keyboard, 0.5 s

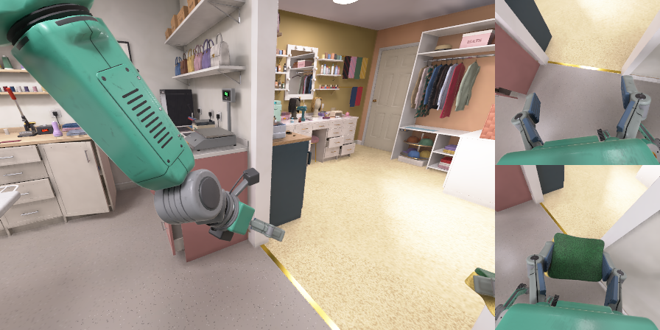R 382 269 209, 24 65 73, 95 0 -31, 71. L 17 290 398, 47 65 60, 79 0 -61, 116. Base. Head 28 20. Camera 420, 0 35 94, 100 0 0

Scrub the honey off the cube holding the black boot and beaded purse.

R> x1 B 115 6 1.5
